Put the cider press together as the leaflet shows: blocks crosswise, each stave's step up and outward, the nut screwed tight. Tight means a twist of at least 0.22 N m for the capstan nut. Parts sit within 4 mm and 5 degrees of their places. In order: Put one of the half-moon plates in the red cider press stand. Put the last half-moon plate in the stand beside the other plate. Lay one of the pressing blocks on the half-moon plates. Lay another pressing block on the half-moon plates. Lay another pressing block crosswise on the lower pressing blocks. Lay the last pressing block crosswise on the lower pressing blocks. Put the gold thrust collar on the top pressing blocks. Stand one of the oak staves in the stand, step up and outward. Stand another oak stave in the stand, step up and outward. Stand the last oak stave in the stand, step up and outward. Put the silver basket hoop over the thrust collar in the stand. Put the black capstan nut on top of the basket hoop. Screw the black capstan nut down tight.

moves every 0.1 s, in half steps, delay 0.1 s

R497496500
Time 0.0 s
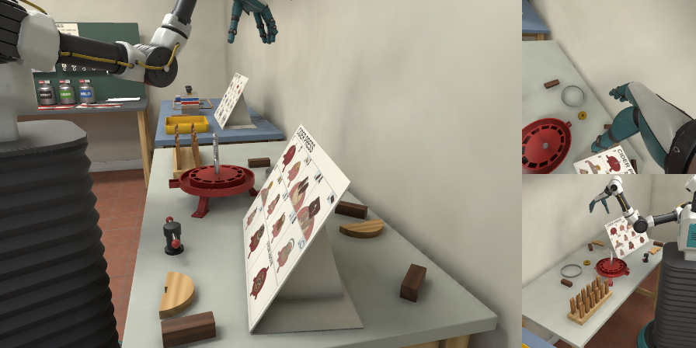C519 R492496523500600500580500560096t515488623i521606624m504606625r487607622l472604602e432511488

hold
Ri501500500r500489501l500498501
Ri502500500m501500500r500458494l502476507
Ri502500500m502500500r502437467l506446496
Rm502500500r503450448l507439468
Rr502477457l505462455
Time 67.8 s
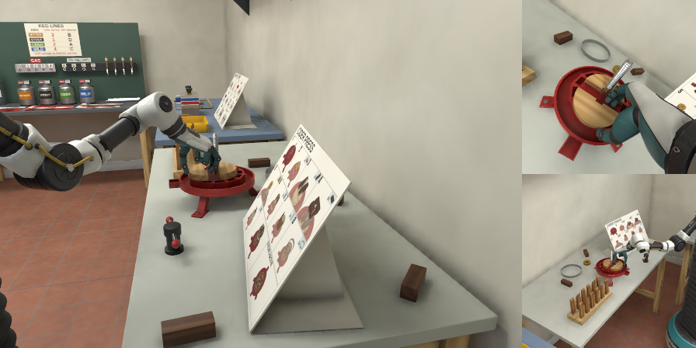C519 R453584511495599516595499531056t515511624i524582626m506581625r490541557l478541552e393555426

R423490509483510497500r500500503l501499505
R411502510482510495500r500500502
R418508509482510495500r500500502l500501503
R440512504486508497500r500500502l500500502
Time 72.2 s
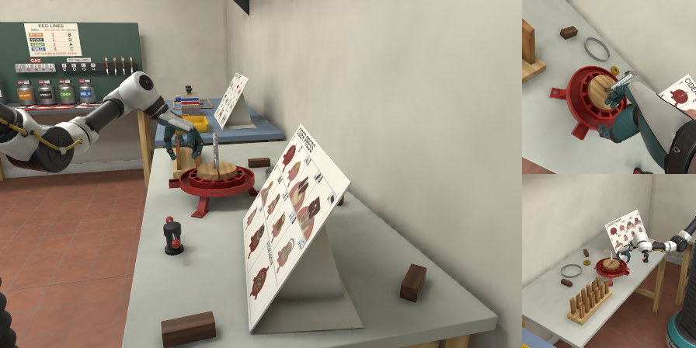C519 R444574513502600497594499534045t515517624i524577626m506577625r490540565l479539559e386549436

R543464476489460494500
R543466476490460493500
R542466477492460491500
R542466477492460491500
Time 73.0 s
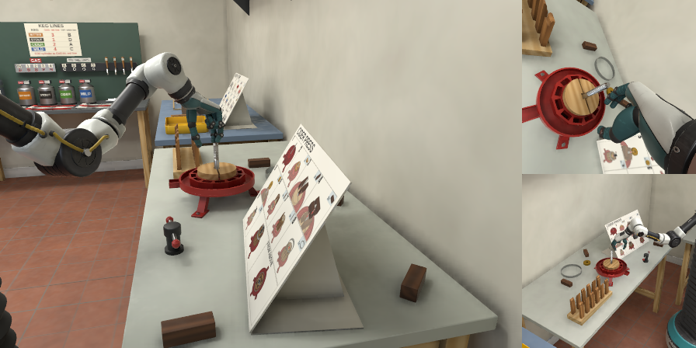C519 R463561503516598489560499580046t515516625i524577626m506577625r490540566l478539559e404549428

R542466474495460489500
R542466474496462490500
R543466476496462490500
R543468473497460489500
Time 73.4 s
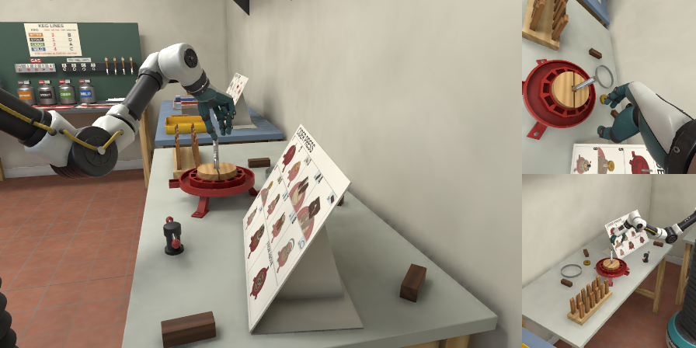C519 R474555498528596492532498595046t515516625i524577626m506577625r490540566l478539559e417547420

R543466473500460489500
R543466473500460489500
R543466473500460489500
R543468473500462489500
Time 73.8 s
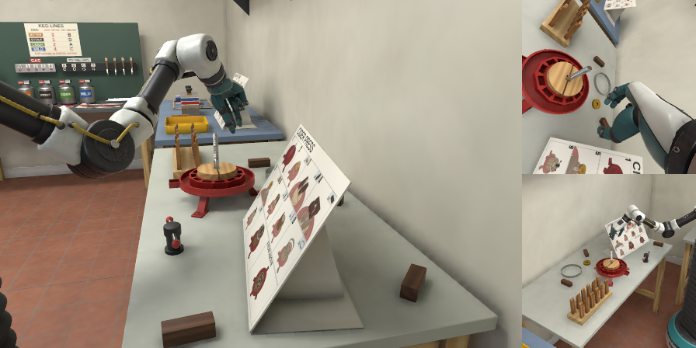C519 R484548493537593501504497600046t515516625i524577626m506577625r490540566l478539559e429543412

R543468473500462489500
R543466473503462489500
R543466473503460489500
R545466471504460490500
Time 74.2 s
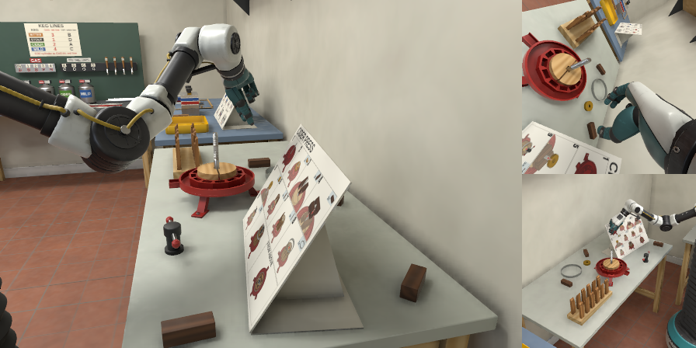C519 R492543489542590512479497598046t515516625i524577626m506577625r490540566l478539559e436537405

R545466471504460490500
R545466471506460489500
R543468473507460490500
R543468473507460490500
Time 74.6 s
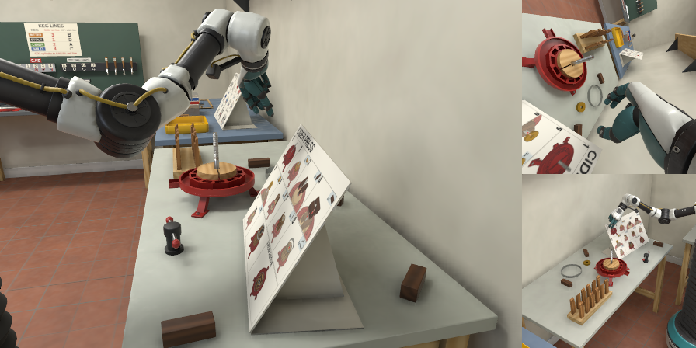C519 R503536483543586529449496586046t515516625i524577626m506577625r490540566l478539559e446525398

R539472474507462490500
R530478480506462492500
R520484484507466493500
R509488492506474494500
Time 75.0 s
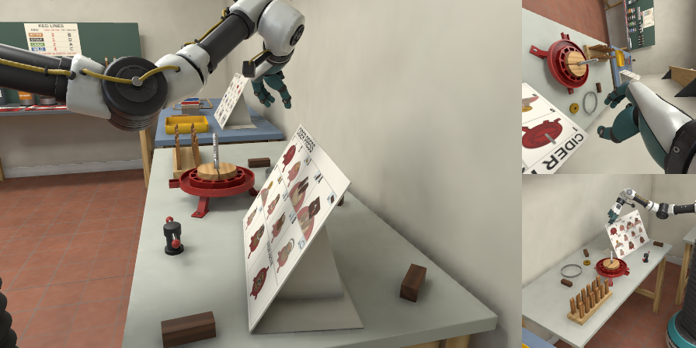C519 R511532480538581544428496569046t515516625i524577626m506577625r490540566l478539559e448515402

R502492493504484496500
R497494497501492499500
hold
hold
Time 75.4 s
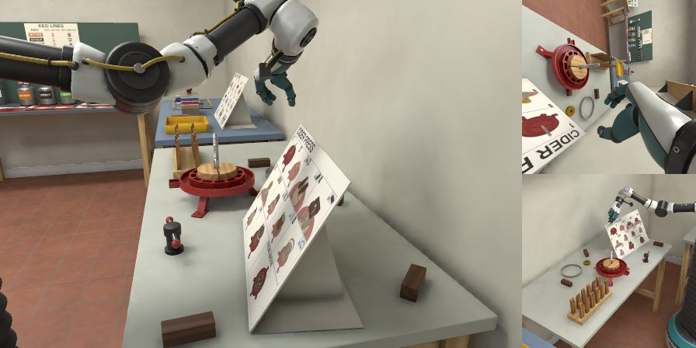C519 R511531480535580549423495563046t515516625i524577626m506577625r490540566l478539559e449512405

R494498497
hold
hold
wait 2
R493494496
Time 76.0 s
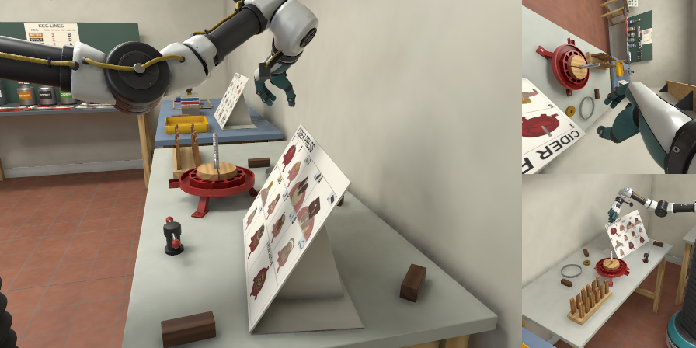C519 R511531479535580548423496564046t515516625i524577626m506577625r490540566l478539559e449512404

hold
R493496496
R494496497
hold
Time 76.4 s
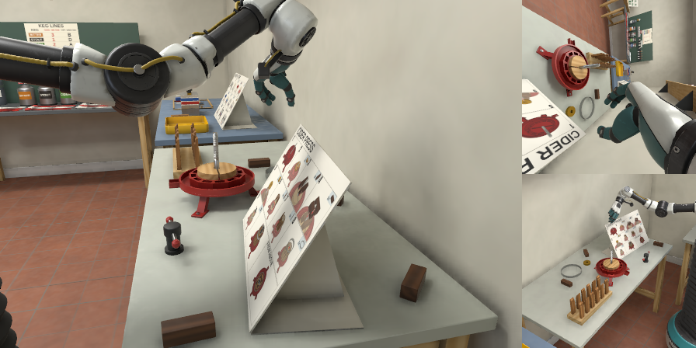C519 R511531479535580548423496564046t515516625i524577626m506577625r490540566l478539559e449513404

hold
B501496495
B504488482
B507477465
B509467451
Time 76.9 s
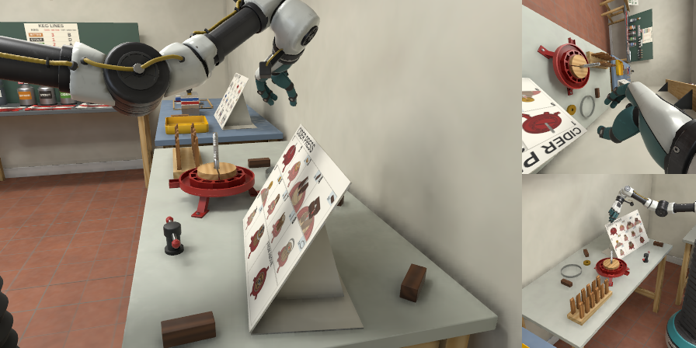C519 R516531473537580547425496566046t515516625i524577626m506577625r490540566l478539559e454512398

B511459439
B512454431
B512451427
B512452429
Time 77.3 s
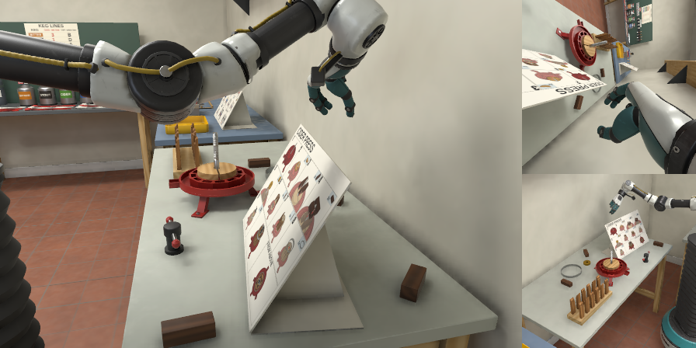C519 R548532437545580540438495579046t515516625i524577626m506577625r490540566l478539559e473512372

B511455433
B509463443
B507471455
B505482472
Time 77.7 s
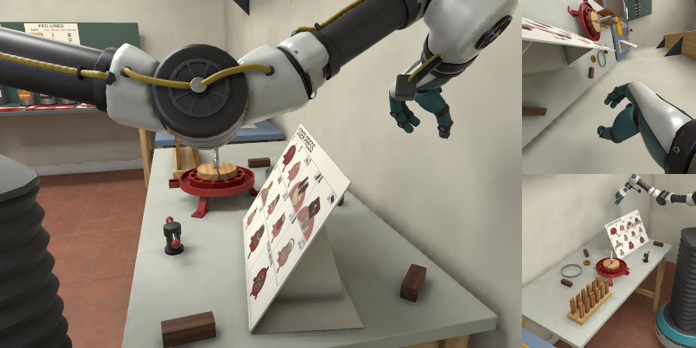C519 R572532394551580531453495588046t515516625i524577626m506577625r490540566l478539559e485513346

hold
R489494505499500499500
hold
hold
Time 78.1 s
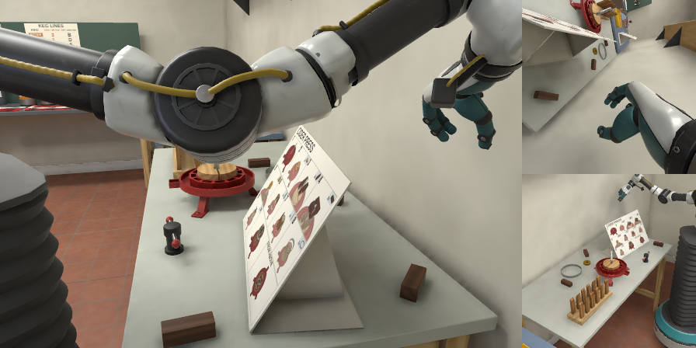C519 R574531387552580529456496590046t515516625i524577626m506577625r490540566l478539559e486513343

hold
hold
hold
hold
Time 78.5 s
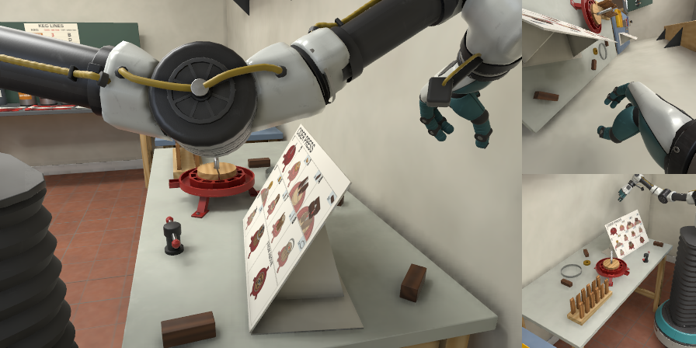C519 R574531386552580529456496590046t515516625i524577626m506577625r490540566l478539559e486513344

R493494501
hold
R494496500
R494500500
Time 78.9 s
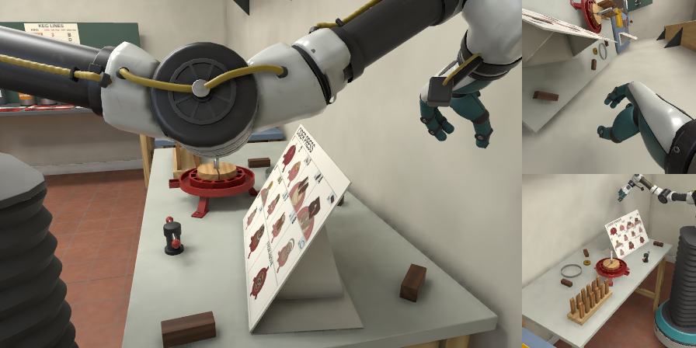C519 R574531387552580529456496590046t515516625i524577626m506577625r490540566l478539559e486513344

R494508500e501508501
R496518498e503518503
R496530498e504532502
R496536501e504540499
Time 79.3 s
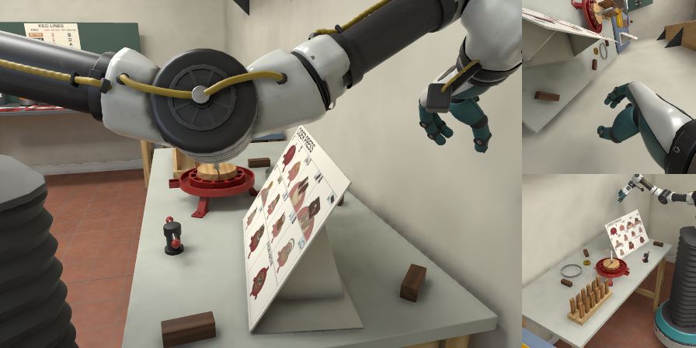C519 R574535387552580529456496590046t515516625i524577626m506577625r490540566l478539559e487517343

R496544501e503548497
R494548500500500500500e503550497
R494548500e504550496
R494542500e504548496
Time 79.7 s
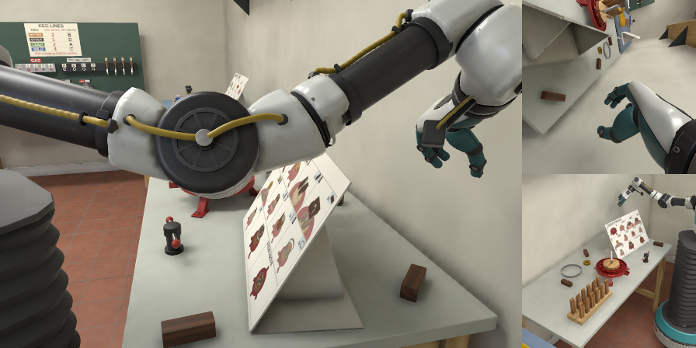C519 R574545387552580529456496590046t515516625i524577626m506577625r490540566l478539559e487528342

R496538498e504546496
R496538498e504546496
R496542498e504548496
R496544501e504548496
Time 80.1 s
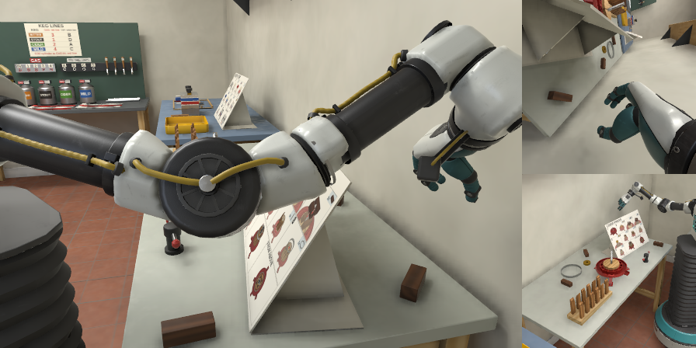C519 R575555387552580529456496590046t515516625i524577626m506577625r490540566l478539559e487538340

R496538501500500500500e504546496
R496536498e506544494
R496538498e504546493
R494538500e504546493
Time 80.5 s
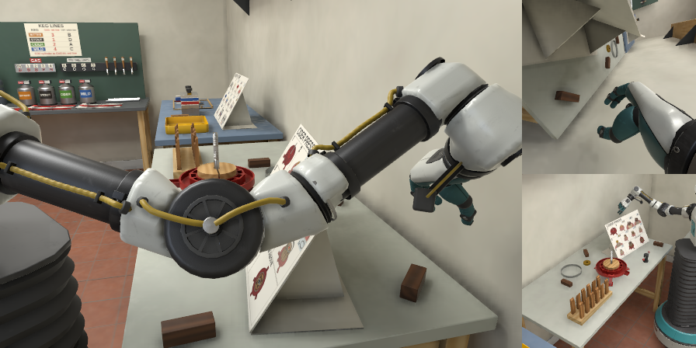C519 R575564387552580529456496590046t515516625i524577626m506577625r490540566l478539559e488548338

R496540498e504546493
R497540500e504546493
R497542500e504546493
R494538500e506546492
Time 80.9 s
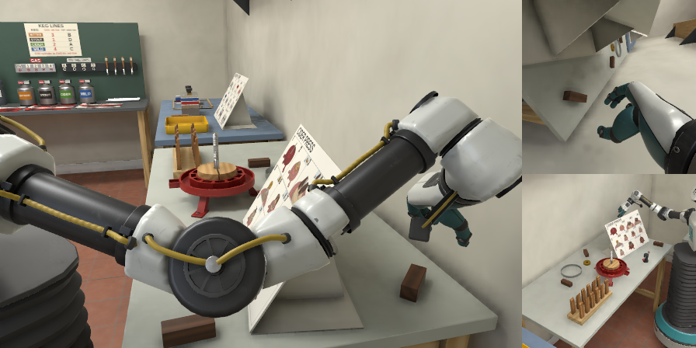C519 R575572387552580529456496590046t515516625i524577626m506577625r490540566l478539559e489556337

R494540500e504546490
R496540498e504544490
R496538498e504542490
R496532498e504540490
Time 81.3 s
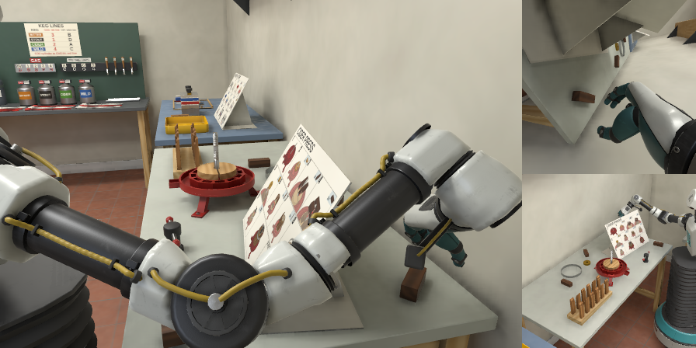C519 R575582387552581529456496590046t515516625i524577626m506577625r490540566l478539559e490567333

R494534500e506540489
R494530500e506538489
R496524498e506536489
R496512498501500499500e504524493
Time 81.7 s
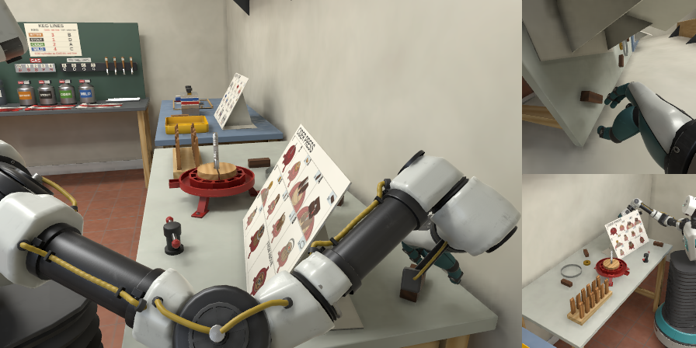C519 R574590387552581529456496590046t515516625i524577626m506577625r490540566l478539559e490575329

R496498498
hold
hold
hold
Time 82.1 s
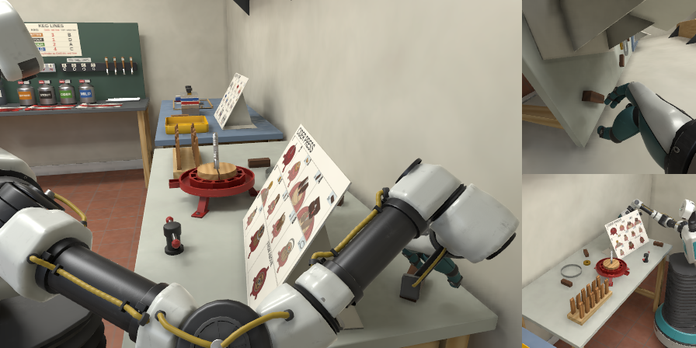C519 R574590387553580529456496590046t515516625i524577626m506577625r490540566l478539559e491575328

hold
R496498504500496497500
R491494508500488497500
R491498514502480496500
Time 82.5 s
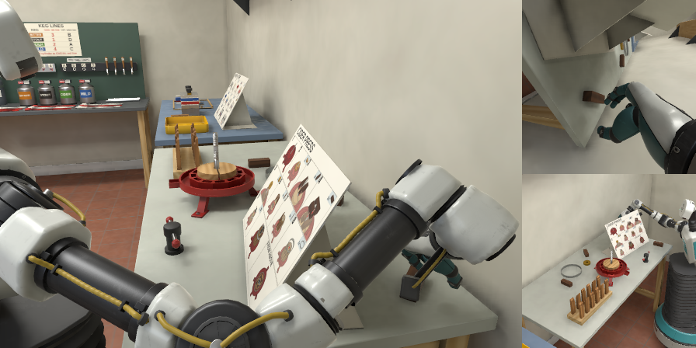C519 R574590387553579530454496589046t515516625i524577626m506577625r490540566l478539559e491576330

R491506520502474493500
R488514522502470493500
R487516524502466493500
R487518527503466492500
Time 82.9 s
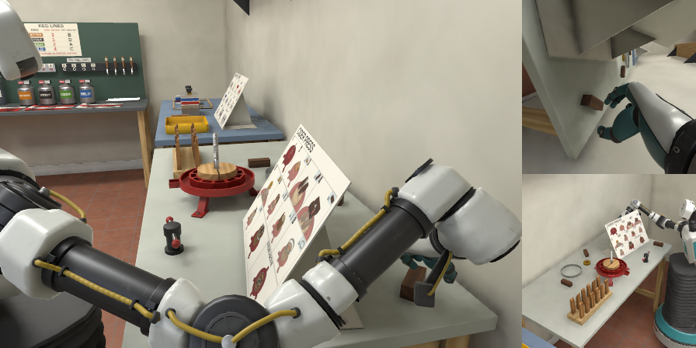C519 R573592391550577539440497580046t515516625i524577626m506577625r490540566l478539559e493578335

R488520528503466492500
R488520525504468493500
R490522521503470494500
R490522515502478496500
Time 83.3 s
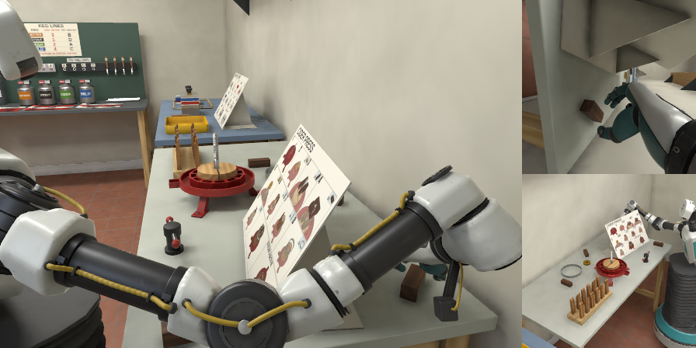C519 R571596397541573554421499561046t515516625i524577626m506577625r490540566l478539559e496578348

R491522511500486497500
hold
R494502500
hold
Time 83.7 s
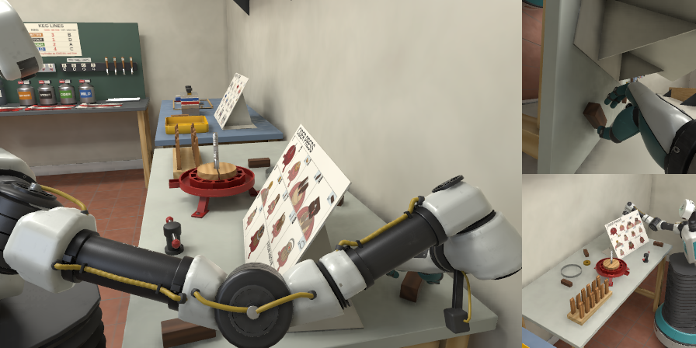C519 R570600400538572558416500554046t515516625i524577626m506577625r490540566l478539559e497578352

hold
R494510503501500499500
R494526503
R494532503
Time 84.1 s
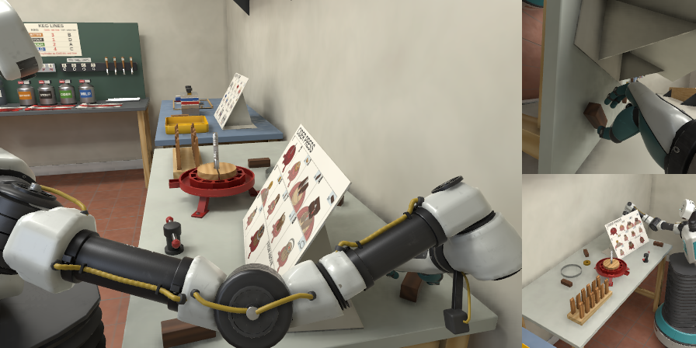C519 R570602400538572558416500554046t515516625i524577626m506577625r490540566l478539559e496579351

R494528500
R494514500
hold
R494496500
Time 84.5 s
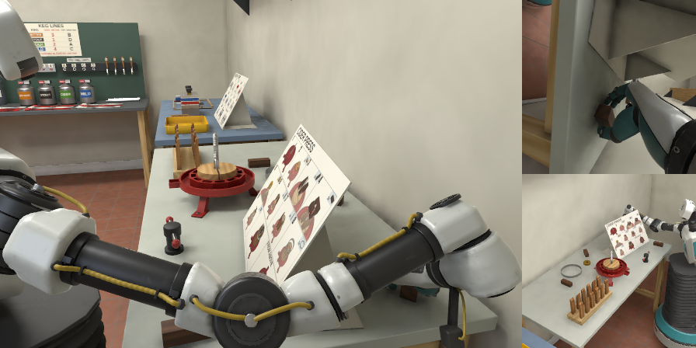C519 R570607400538572559416500554046t515516625i524577626m506577625r490540566l478539559e496581351

hold
Rt500507500i500493500m500494500
Rt500512500i500488500m500488500
Rt500503500i500498500m500499500
Rt501508499i499496499m500497499r500500499l501500499
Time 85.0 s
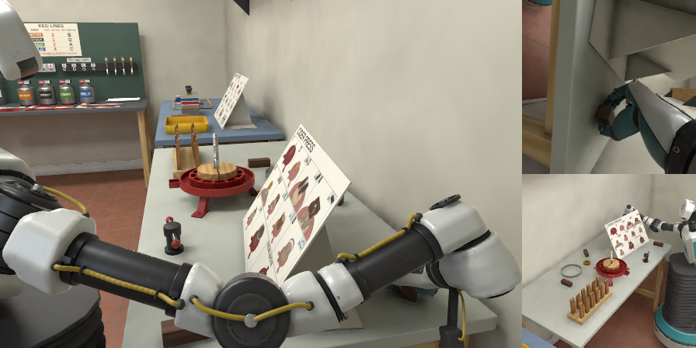C519 R570608400538572558416500554030t515524625i524569626m506569625r490540566l478539559e496581351

Rt500502499i499496499r500501500l501500500
Rt501509498i499492499m500493499r500500499l500500499
Rt501513496i499490498m500492498r500500497l500500497
Rt502517496i499490498m500492498
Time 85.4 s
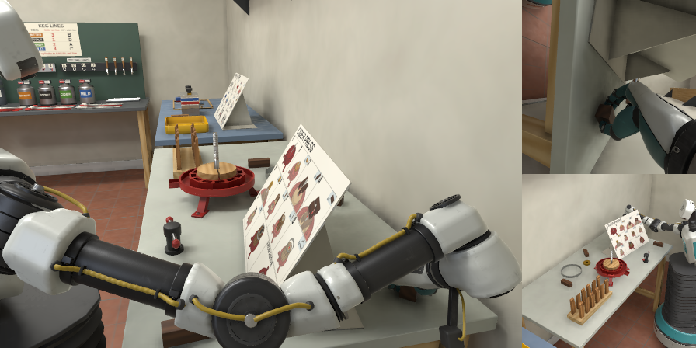C519 R570608400538572558416500554026t515526624i523567626m506567625r490540564l479539558e496581351

Rr500500497
Rr500500497l501501498
Rl501501498
Rr500500497l501501498
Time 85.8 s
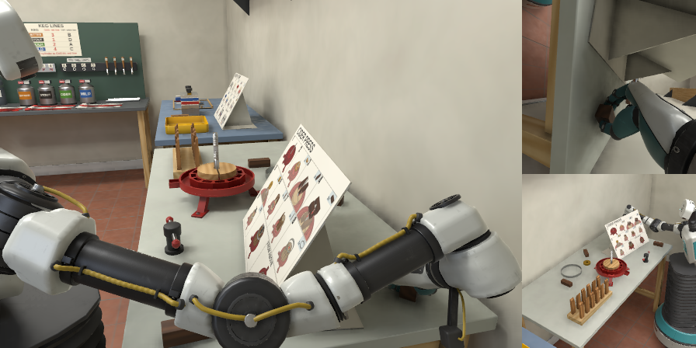C519 R570607400538572558416500554025t515527624i524567626m507567625r490540560l479540554e496581351

Rr500501497l500500498
hold
Rr500501498l500500498
hold
R494494500
R494476500r500501499l500501499
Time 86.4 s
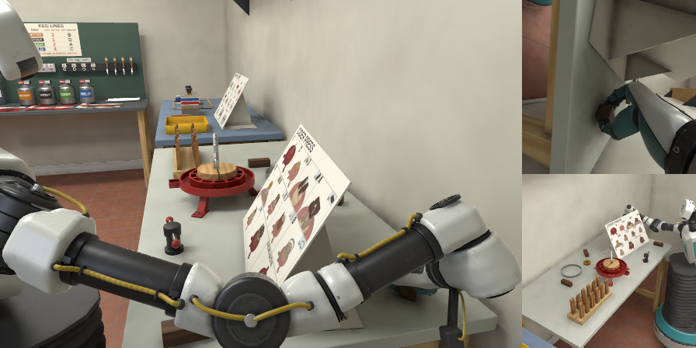C519 R570607400538572558416500554025t515527624i524567626m507567625r490541557l479540552e496581351

R492454500501500501500
R484422504
R476402512504500502500m499493498r499501499
R468388516506500503500
